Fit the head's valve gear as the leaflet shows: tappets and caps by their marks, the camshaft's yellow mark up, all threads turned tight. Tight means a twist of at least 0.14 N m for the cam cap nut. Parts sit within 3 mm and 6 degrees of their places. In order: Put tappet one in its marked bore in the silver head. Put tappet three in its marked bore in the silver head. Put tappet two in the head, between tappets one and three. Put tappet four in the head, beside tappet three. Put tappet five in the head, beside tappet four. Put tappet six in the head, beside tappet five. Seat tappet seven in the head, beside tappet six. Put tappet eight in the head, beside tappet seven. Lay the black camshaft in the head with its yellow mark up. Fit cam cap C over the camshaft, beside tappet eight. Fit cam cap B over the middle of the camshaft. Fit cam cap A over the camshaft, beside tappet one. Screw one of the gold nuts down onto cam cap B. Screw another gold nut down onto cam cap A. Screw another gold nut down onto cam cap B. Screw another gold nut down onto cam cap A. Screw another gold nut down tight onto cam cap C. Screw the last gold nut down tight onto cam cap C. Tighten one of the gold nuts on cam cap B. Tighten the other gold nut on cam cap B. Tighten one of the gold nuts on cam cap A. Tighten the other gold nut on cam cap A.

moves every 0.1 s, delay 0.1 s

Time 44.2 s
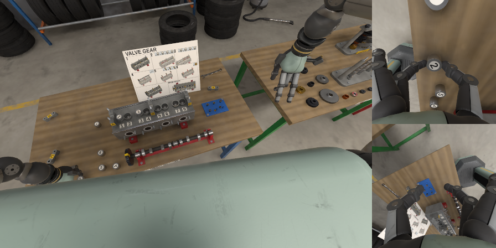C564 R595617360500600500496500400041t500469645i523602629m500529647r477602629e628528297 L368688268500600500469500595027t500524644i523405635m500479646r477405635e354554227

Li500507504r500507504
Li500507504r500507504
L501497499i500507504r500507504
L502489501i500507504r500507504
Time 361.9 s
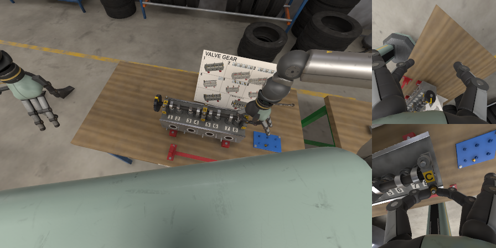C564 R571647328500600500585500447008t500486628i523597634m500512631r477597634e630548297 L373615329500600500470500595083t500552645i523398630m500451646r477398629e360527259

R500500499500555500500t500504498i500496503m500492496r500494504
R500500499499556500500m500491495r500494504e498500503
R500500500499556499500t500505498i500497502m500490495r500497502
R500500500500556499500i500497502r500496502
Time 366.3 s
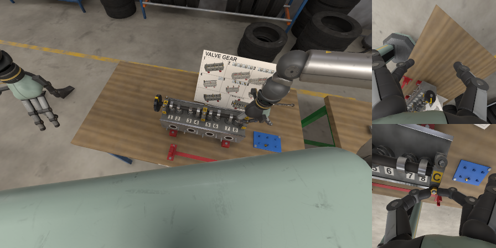C564 R571647328500600500600500505009t500485629i523602630m500512631r477600632e630548297 L373615329500600500470500595083t500552645i523398630m500451646r477398629e360527259

R500499499500548500500t500505497i500494505m500489494r500493505e499499502
R500499499500554500500i500494505r500495504
R500499499500556500500i500493505r500496503
R500500499500556500500i500493505r500495503
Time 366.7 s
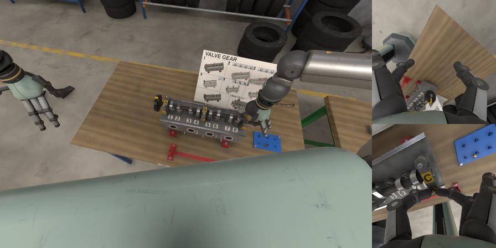C564 R571647328499600500580501439008t500486628i523594636m500512631r477592638e631549296 L373615329500600500470500595083t500552645i523398630m500451646r477398629e360527259

R500500499500556499500i500493504r500497502
R500499500500556499500i500493504e498499504
R500499500500556500500i500494504r500497501
R500499500500556500500i500494503r500498501
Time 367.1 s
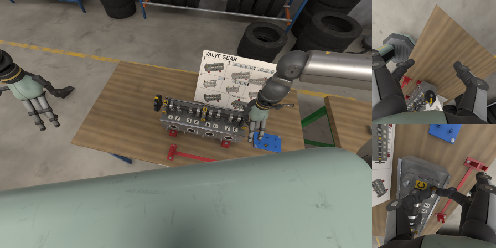C564 R571647328500600500508500400008t500486628i523586641m500512631r477589640e631549296 L373615329500600500470500595083t500552645i523398630m500451646r477398629e361527260

R500500500500556500500t500505498r500497501
R500500500500555500500i500498501r500496502e499500502
R500499500499555500500i500497501
R500499500499556500500i500497501r500495502
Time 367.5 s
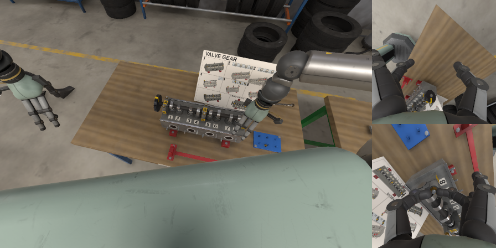C564 R571647328500600500431500427007t500486628i523581644m500512631r477584642e631550296 L373615329500600500470500595083t500552645i523398630m500451646r477398629e361528260

R501500499500553500500t500504498i500498501m500492495r500497501
R501500499500540500500t500501500i500502499m500497499r500501500
R501500499500526500500t500499500m500501500r500503499
R501500499500512500500r500503499
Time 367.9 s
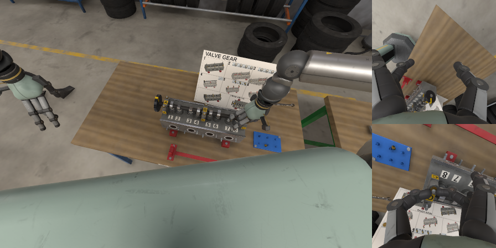C564 R571647328500600500401500486007t500486628i523580644m500511631r477582643e631551296 L373615329500600500470500595083t500552645i523398630m500451646r477398629e361527260

Rt500498500m500502500
R501500499500500500500t500498500m500502500
Rt500496500m500504500
Rt500496500m500506500
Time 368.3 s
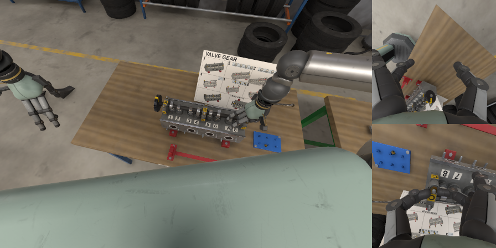C564 R571647328500600500400500493011t500484628i523581644m500513631r477584643e631551296 L373615329500600500470500595083t500552645i523398630m500451646r477398629e361527259

Rm500504500
Ri500510494r500509494
R500499498500499500500i500516491r500512492
R500498498500493500500i500516490r500512492e497496504
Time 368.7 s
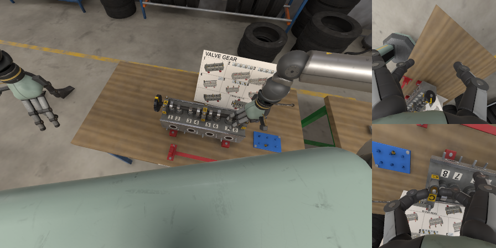C564 R571647328500600500400500493018t500481628i523585641m500518631r477587640e631551296 L373615329500600500470500595083t500552645i523398630m500451646r477398629e361527259

R500497499500483500500i500512492r500511491
R500498499500467500500i500507494r500508494
R500499499500454500500i500504496r500506495
R500499499500448501500i500504497
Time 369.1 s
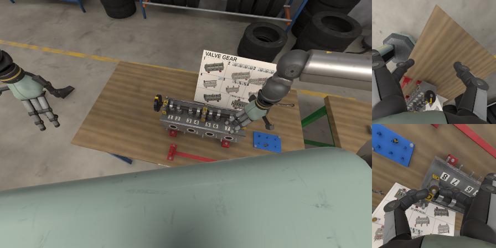C564 R571647328500600500410500457019t500481628i523599632m500518631r477601631e631550296 L373615329500600500470500595083t500552645i523398630m500451646r477398629e361527259

R501499499500447501500i500502498
R501500499500447500500i500504496r500502498e500495502
R501500499501446500500i500502498
R500499500501446500500
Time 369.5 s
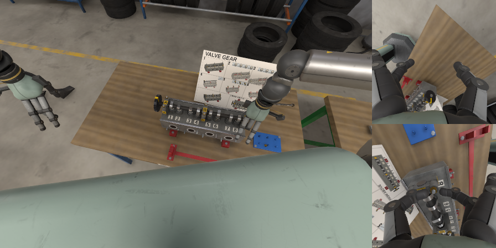C564 R571647328500600500467500406019t500481628i523601630m500518631r477601631e631550296 L373615329500600500470500595083t500552645i523398630m500451646r477398629e360527259

R500499499500446500500
R500499499500447500500
R501500499500447501500e499496502
R501500499500447501500
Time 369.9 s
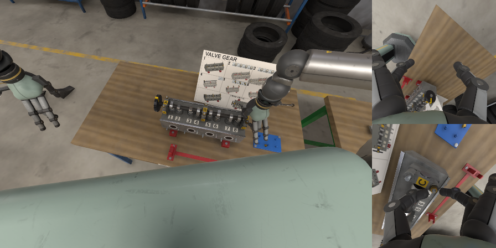C564 R571647328500600500545500411019t500481628i523603629m500518631r477601631e631549296 L373615329500600500470500595083t500552645i523398630m500451646r477398629e361527259

R500499499500446500500
R500499498500446500500
R500499499500447501500
R501499499501447501500
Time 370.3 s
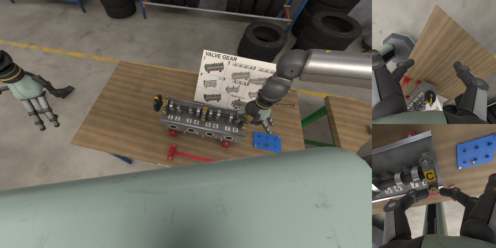C564 R571647328500600499598500480019t500481628i523603629m500518631r477601631e630548297 L373615329500600500470500595083t500552645i523398630m500451646r477398629e361527259

R501500499501446501500e499497502
R500500499500447500500
R500499500500449500500t500501501m500498500r500502498
R500501499500461500500t500505501m500495500
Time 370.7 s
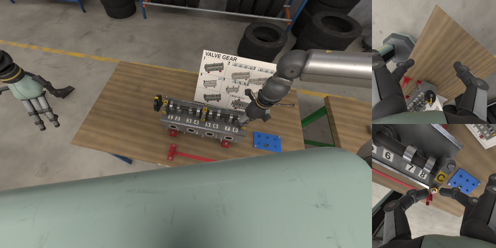C564 R571647328500600500588500548019t500481628i523603629m500518631r477601631e630548297 L373615329500600500470500595083t500552645i523398630m500451646r477398629e360527259

R501502499500476500500
R501501498500488500500m500495500r500502498
Rt500504500m500496500
Rm500499500
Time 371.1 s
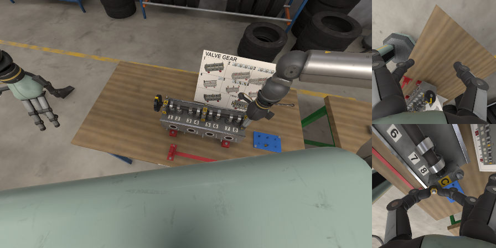C564 R571647328500600500568500574010t500485629i523603629m500513631r477601631e630548297 L373615329500600500470500595083t500552645i523398630m500451646r477398629e361527259

R500500499500502500500t500500498i500499501m500496497r500501499
R500500499500508500500t500501497i500494505m500494496r500499501
R500500499500517500500t500501498m500494497r500498502
R500500499500532500500t500502499i500494505r500498502
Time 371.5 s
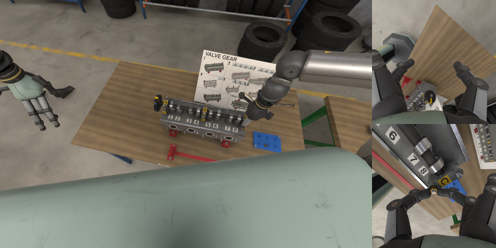C564 R571647328500600500574500568009t500486628i523600631m500513630r477599632e630548297 L373615329500600500470500595083t500552645i523398630m500451646r477398629e361527259

R500500499500546500500i500494505r500498502e500499501
R500500499501552500500i500494504m500494497r500498502
R500500499500553500500t500503499m500493497r500497502
R500500499500553500500i500497502r500497502
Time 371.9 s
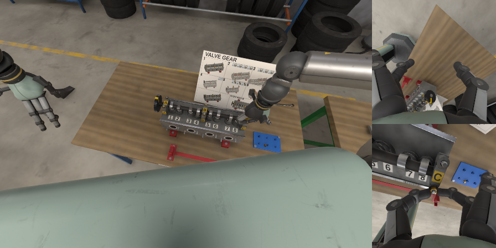C564 R571648328499600500600500496009t500485628i523592638m500512630r477596635e631549297 L373616329500600500470500595083t500552645i523398630m500451646r477398629e360528260

R500500499500553499500i500494503m500492496r500498502
R500500499500553499500t500504498i500493504m500491496r500499500e499499503
R500500499500553500500
R500500499500553500500t500505498i500495503m500490495r500498501
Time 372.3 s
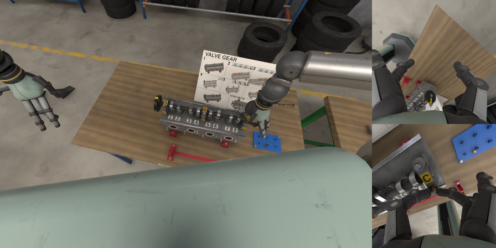C564 R571648328500600500574500433009t500485628i523586641m500512630r477591638e630549297 L373616329500600500470500595083t500552645i523398630m500451646r477398629e361527260

R500500499500553500500i500495503r500493504
R500500499500553500500i500494503
R501500499500553500500r500493504e499498502
R501500499499553499500r500493503
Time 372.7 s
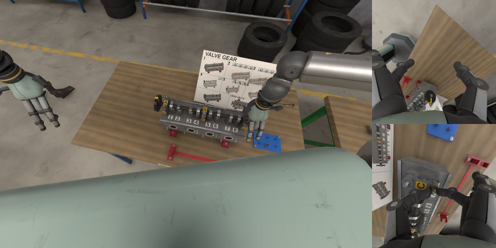C564 R571647328499600500503500400009t500485628i523580644m500512630r477586641e631550296 L373615329500600500470500595083t500552645i523398630m500451646r477398629e360527260

R501500499499553499500
R501500499500553500500i500499501m500490494r500495502
R501500499500553500500
R501500499500553500500
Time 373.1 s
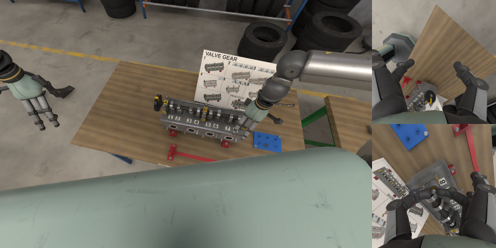C564 R571647328500600500431500428009t500485628i523579645m500512631r477579644e631550296 L373615329500600500470500595083t500552645i523398630m500451646r477398629e361527259

R501500499500551500500t500504498m500492496e499501501
R501500498500539500500t500501500m500497499
R501500498500525500500t500499500m500501500r500501500
R501500498500512500500i500501500
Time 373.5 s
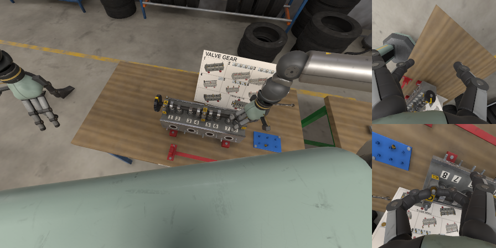C564 R571647328500600500401500485009t500485629i523578645m500512631r477578644e631551296 L373615329500600500470500595083t500552645i523398630m500451646r477398629e361527259

Rt500498500m500501500
Rt500498500m500501500
R500499500500500500500t500496500m500503500
Rm500505500
hold
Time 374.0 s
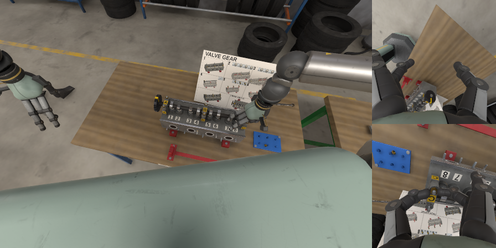C564 R571647328500600500400500491013t500483629i523580645m500514631r477580644e631551296 L373615329500600500470500595083t500552645i523398630m500451646r477398629e361528259

R500499499500498500500i500509495r500510494
R501498499500492500500i500511493m500501500r500514492
R501497500500483500500i500518488r500514492
R501498500501469500500i500514490r500512492
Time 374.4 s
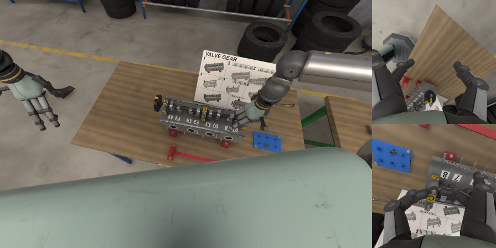C564 R571647328500600500401500486019t500481628i523585642m500518631r477587640e631551296 L373615329500600500470500595083t500552645i523398630m500451646r477398629e361527259

R500499499501457501500i500512491r500510492e498497502
R500499498500452501500
R500499499500450500500i500504496r500505496
R501500499500450500500i500502498
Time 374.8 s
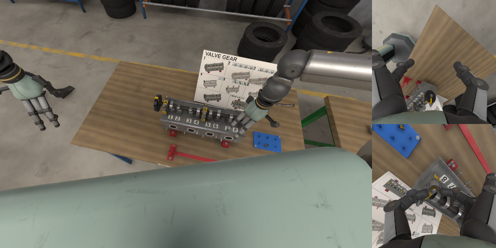C564 R571647328499600500425500434020t500481628i523600631m500518631r477600631e631550296 L373615329500600500470500595083t500552645i523398630m500451646r477398629e361527259

R500500499500450500500r500501499
R500499499500450500500e500495502
R500499499501450500500
R501499499501450500500r500503497
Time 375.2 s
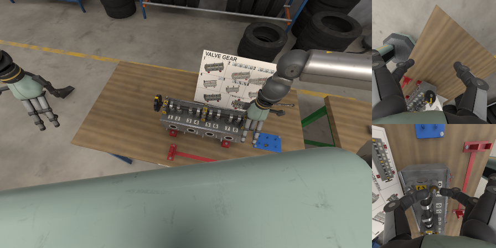C564 R571647328500600500490500400020t500481628i523602629m500518631r477601631e631549296 L373615329500600500470500595083t500552645i523398630m500451646r477398629e360527259

R501500499500450500500
R501500499500450500500r500504496
R500499499500449500500r500504496
R500499499500450501500e499496502
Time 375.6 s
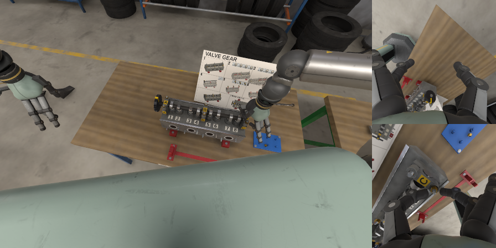C564 R571647328500600500562500421020t500481628i523602629m500518631r477600631e631549296 L373615329500600500470500595083t500552645i523398630m500451646r477398629e361527259

R500499499500450501500
R501499499500450500500
R501500499500450500500
R500500499500450500500
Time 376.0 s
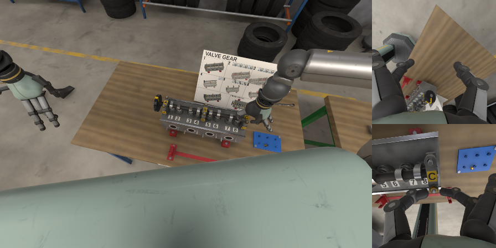C564 R571646328500600500600500494020t500481628i523602629m500518631r477600632e630548297 L373615329500600500470500595083t500552645i523398630m500451646r477398629e361527259

R500500499501452500500t500501501m500498500r500503497e499497502
R500501499501463501500t500505501m500495500
R500501499500476501500t500505500m500495500
R501501498500488500500m500495500r500503497
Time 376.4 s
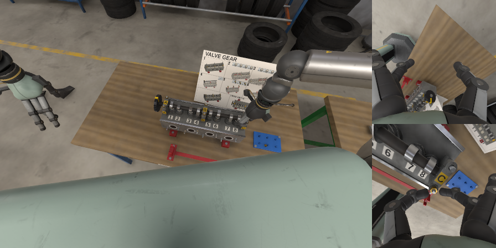C564 R571647328500600500585500553015t500482629i523602629m500516631r477599632e630548297 L373615329500600500470500595083t500552645i523398630m500451646r477398629e361528259

Rt500504500m500495500
Rt500503500m500495500
Rt500503500m500499500
Rt500501498i500499501m500495497r500503498
Rt500503497i500497503m500493496r500502498
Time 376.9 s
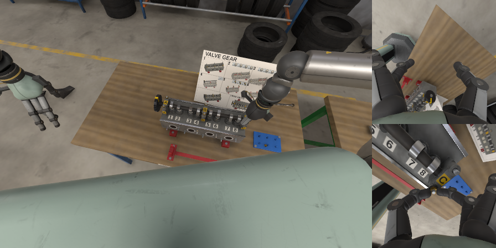C564 R571647328500600500581500558008t500486630i523602629m500512631r477599633e631548296 L373615329500600500470500595083t500552645i523398630m500451646r477398629e361528259

Ri500496503r500501499
Rt500502499i500496503
R500500499500509500500t500503499m500493497r500497502
R500500499500524500500t500504498i500498502m500492496r500496503
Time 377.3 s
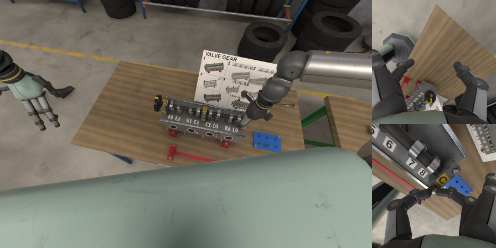C564 R571647328500600500581500558007t500486628i523598633m500511631r477600631e630548296 L373615329500600500470500595083t500552645i523398630m500451646r477398629e360527259

R500500499500535500500m500491496
R500500499500538500500
R500500499500538500500t500505498i500498502m500490495r500498502e498500503
R500500499500539500500t500506497i500499501m500489494
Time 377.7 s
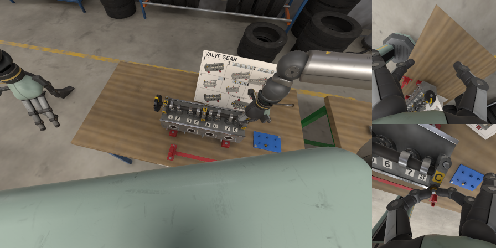C564 R571647328500600500599500510007t500486629i523597634m500511631r477597634e631549296 L373615329500600500470500595083t500552645i523398630m500451646r477398629e360528259

R500500499500539500500
R500500499500538500500i500501499m500487493
R500500500500538500500t500507496m500487492
R500500500500538500500e497499504
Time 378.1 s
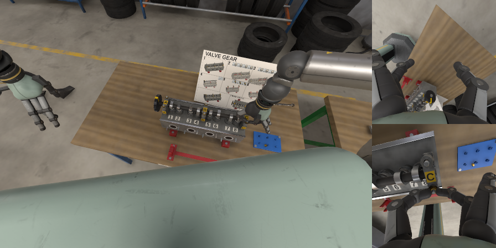C564 R571647328500600500592500460007t500486629i523596635m500511631r477595635e631549296 L373615329500600500470500595083t500552645i523398630m500451646r477398629e361527259

R500500500500538500500t500508495m500485491
R500500500500539500500
R500500500500539500500t500509495i500502498m500484490
R500500500500538500500
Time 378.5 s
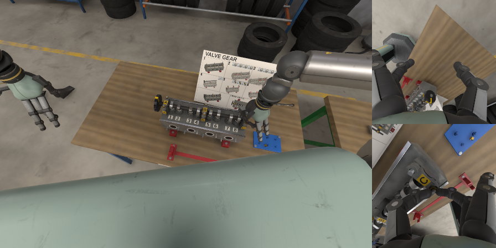C564 R571647328500600500555500416007t500486629i523595636m500511631r477595636e631549296 L373615329500600500470500595083t500552645i523398630m500451646r477398629e361527260

R500500500500538500500i500502499m500482489r500499501
R501500500500538500500t500510494m500481488
R501500500500538500500e498497503
R501500500500538500500t500511494i500501499m500480487r500501499
